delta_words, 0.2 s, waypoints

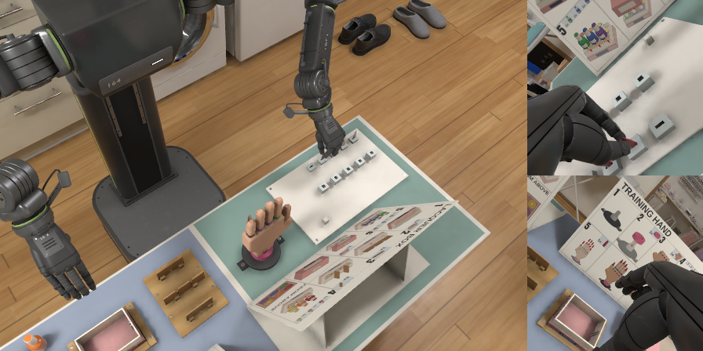R -310 835 318, 0 100 0, 62 0 -78, 81, tips 13 -10 103, 18 89 104, 3 90 105, -11 90 102, -24 88 86. L 205 1039 729, 0 100 0, -62 0 78, 0, tips 13 -33 105, 14 -46 106, 5 -37 63, -9 -34 55, -18 -33 50. Base. Camera 1880, 3 85 53, 100 -4 0

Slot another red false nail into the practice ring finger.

R right 0 tipaway 0 L up 6 open 1t500496499i501504499m500500499r500499499l500499500 B500500500
